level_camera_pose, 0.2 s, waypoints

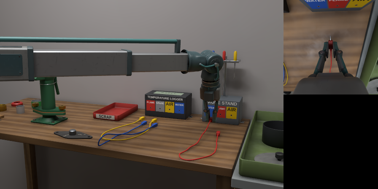R 263 348 1217, 9 97 24, 93 0 -38, 12. Base. Camera 400, 0 21 98, 100 1 0
R566587554509597524593500462012 B500500500

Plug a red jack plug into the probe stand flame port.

R574587563510597524592500461000
